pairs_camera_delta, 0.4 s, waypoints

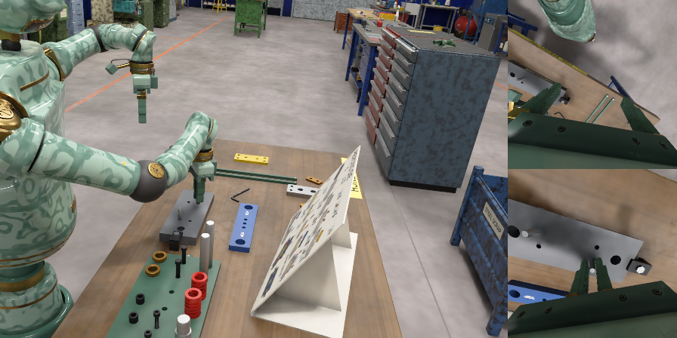R -159 79 1276, -9 91 41, -40 -41 82, 14. L -333 -169 1322, -8 91 41, -22 -42 88, 110. Base. Camera 663, 9 -91 -42

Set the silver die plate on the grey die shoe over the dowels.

R: position x=+1 y=-3 z=-3 grip=+5 | L: position x=+0 y=+0 z=+0
